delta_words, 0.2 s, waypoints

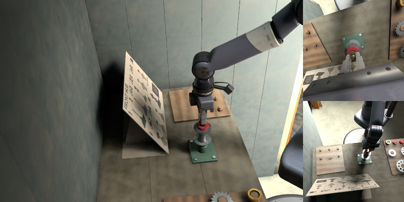R 114 756 841, -1 100 1, 10 1 -100, 17. Camera 1727, -6 62 79, 100 9 0

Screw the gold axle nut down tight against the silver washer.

R right 2 cw 50 close 4
